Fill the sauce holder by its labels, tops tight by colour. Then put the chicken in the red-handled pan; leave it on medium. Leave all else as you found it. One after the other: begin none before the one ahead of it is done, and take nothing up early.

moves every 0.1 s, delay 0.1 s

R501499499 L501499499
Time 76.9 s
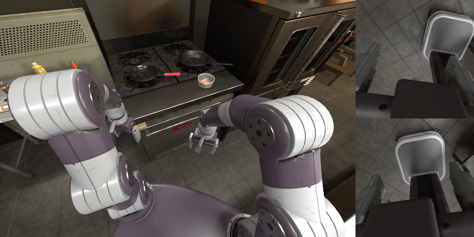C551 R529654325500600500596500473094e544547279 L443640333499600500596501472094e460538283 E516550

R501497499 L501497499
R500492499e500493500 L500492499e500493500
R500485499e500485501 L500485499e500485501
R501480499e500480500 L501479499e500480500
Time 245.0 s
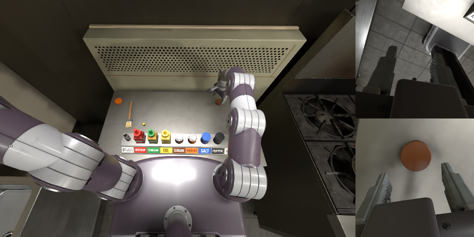C561 R572697396510599507555500417072e559600336 L387656285500600500596500526049e422541271 E500560

R502503499501499499500
hold
hold
hold
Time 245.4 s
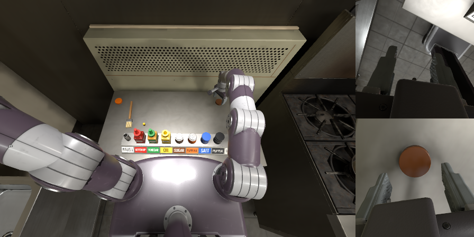C561 R573698397511599508556500417072e560600336 L387656285500600500596500526049e423541271 E500560

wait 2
R500499498
hold
R500499499
hold
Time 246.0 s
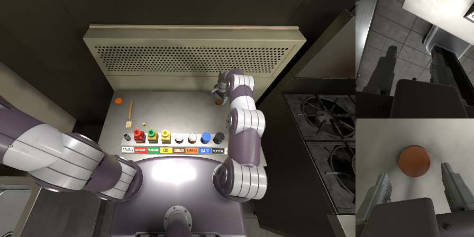C561 R572698397511599508556500417072e560600336 L387656285500600500596500526049e423541271 E500560

hold
R502504500
R505510501
R506514502
R506516502
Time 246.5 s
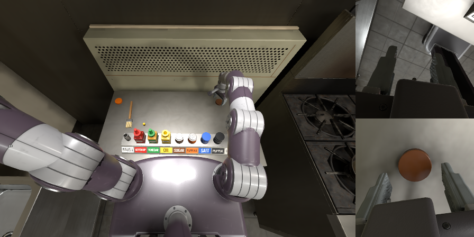C561 R574703397511599507556500417072e560605337 L387656285500600500596500526049e423541271 E500560

R505513502
R504509501501500500460
R502504500501500499460
R500500500500500499460
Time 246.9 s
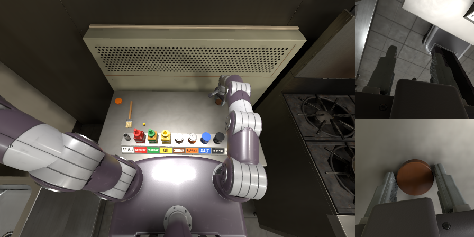C561 R576706398512599508556500417050e561610337 L387656285500600500596500526049e423541271 E500560

R500500499500500500490
R500499499500500501490
R499493497500500500490
R495486493500500500500
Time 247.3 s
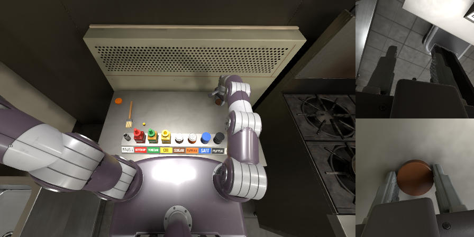C561 R575705398512599508556500417050e561609337 L387656285500600499596500526049e422541271 E500560

R481482481500500502500
R468481467500500504500
R462480459499499506500
R460480457499499507500
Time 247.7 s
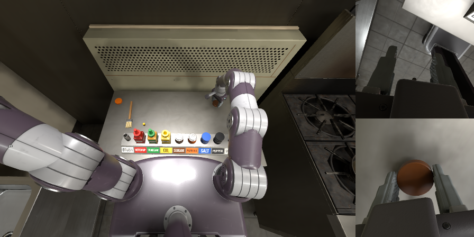C561 R563698386507599509557503418050e556590333 L387656285500600499596500526049e423541271 E500560

R459480457498499506500e483459487 Le501500500
R460480457497499505500
R460480457
R460481456497500502500
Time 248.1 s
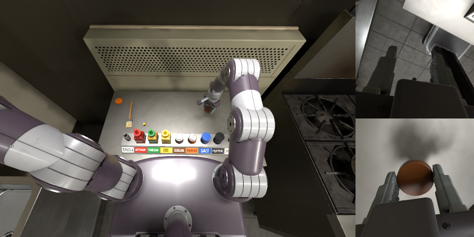C561 R543688365500600507557505418050e547573326 L387657285500600499596500526049e423542271 E500560

R460481456497499501500
R460482457
R460483457498499500500
R460485456497499499500
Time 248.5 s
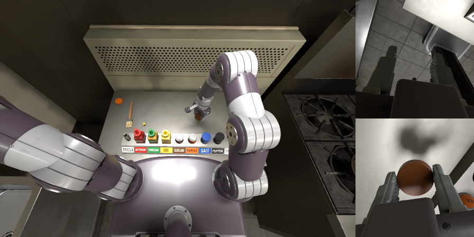C561 R526681346501600504558503419050e536562316 L387657285500600499596500526049e423542272 E500560

R461486456499499497500
R462488456501500495500
R462490458502500494500
R465493461502499495500
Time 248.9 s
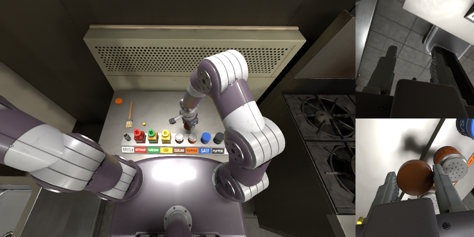C561 R512676330509599507559500419050e523556302 L387657285500600499596500526049e423542272 E500560

R474496470501500497500
R484499481501500499500
R493500491
hold
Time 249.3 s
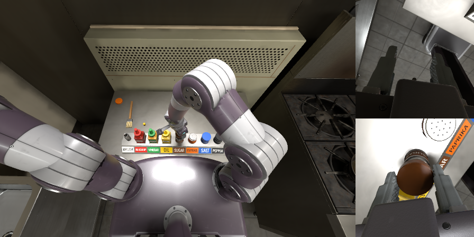C561 R503675321512599509559500420050e517555295 L387657285500600500597500526049e423542272 E500560

hold
hold
R500504499
R500508499
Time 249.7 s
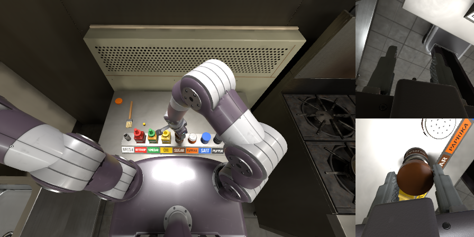C561 R503677321512599508559500420050e516556295 L387657285500600500596500526049e423542272 E500560

R501510500
R501510500
R501510500
R501509499
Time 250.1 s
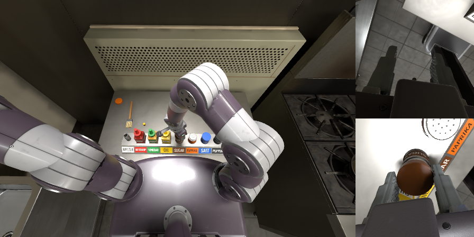C561 R503681321512599508559500420050e514559297 L387657285500600500596500526049e423542272 E500560

R501509499
R501510499
R501511500
R501511500
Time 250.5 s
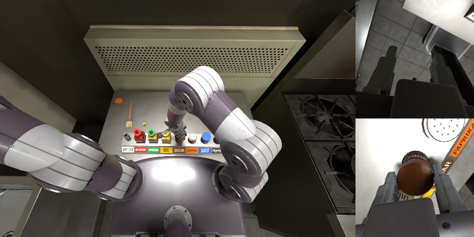C561 R503684321512599509559500420050e513562299 L387657285500600500596500526049e423542272 E500560

hold
hold
R500505500
R500500500
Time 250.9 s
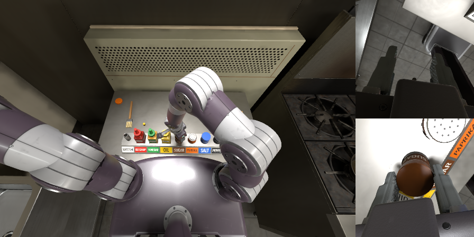C561 R503684321512599509559500420050e513562299 L387657285500600500596500526049e423542272 E500560

R501496500
R501492499
R501493499
hold
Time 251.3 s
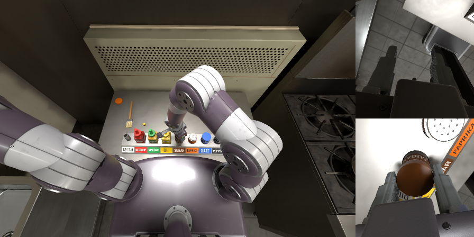C561 R503683321512599509559500420050e514561298 L387657285500600500596500526049e423542272 E500560

hold
hold
R501501500 L501502508501500501524
R501503500 L502506518501499502500
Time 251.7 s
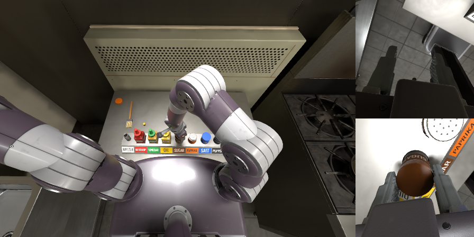C561 R503683321512599509559500420050e514561298 L387658288499600500596501527073e423542273 E500560

R501503500 L502512533502499503500
R501503500500500500512 L502517547503499504500
R501503499 L503519555504498504500
L503520558505498504500
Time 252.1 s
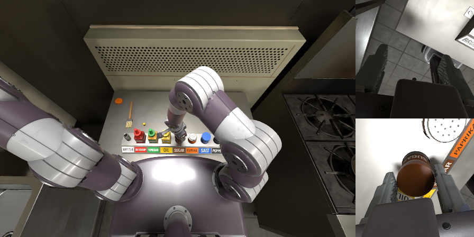C561 R503685321512599509559500420062e513562298 L387665309494600504596505529073e420547284 E500560

R501500499 L504520559506498504500
R501497499 L504520559507497503500
R502490499 L504520559508497503500
R507483500 L504520558508498503500
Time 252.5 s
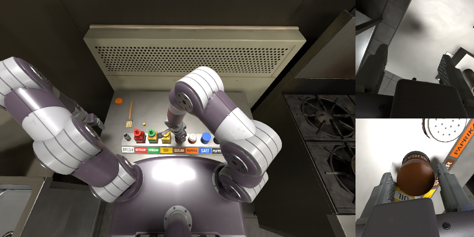C561 R504683320512599509560500420062e514561298 L388674332489599511594507533073e419557299 E500560

R523478502498498501500 L504519558508498502500
R542476502496495502500 L505519559508497501500
R552475501495493504500 L505519559508497501500
R557476498494492505500 L505519559508498501500
